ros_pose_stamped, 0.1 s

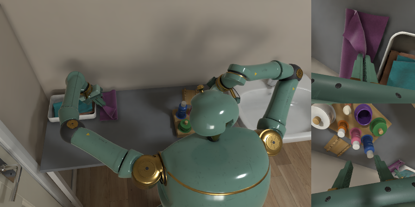R 408 -99 221, 32 26 -91, -64 77 0, 48. L 625 348 30, -7 -48 -88, 13 87 -48, 4. Base. Camera -149 337 996, 58 -21 -79, -27 -96 6
right_pose: {position: {x: 0.4085, y: -0.0990, z: 0.2213}, orientation: {x: -0.334, y: 0.919, z: 0.071, w: 0.199}}
right_gripper: {position: 0.0483}
left_pose: {position: {x: 0.6249, y: 0.3485, z: 0.0304}, orientation: {x: -0.073, y: -0.966, z: 0.249, w: 0.020}}
left_gripper: {position: 0.0039}
base: {forward: 0.0000, left: 0.0000, turn_left: 0.000}

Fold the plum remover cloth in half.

right_pose: {position: {x: 0.4083, y: -0.0990, z: 0.2214}, orientation: {x: -0.334, y: 0.919, z: 0.071, w: 0.199}}
left_pose: {position: {x: 0.6243, y: 0.3459, z: 0.0322}, orientation: {x: -0.073, y: -0.966, z: 0.249, w: 0.020}}
left_gripper: {position: 0.0189}
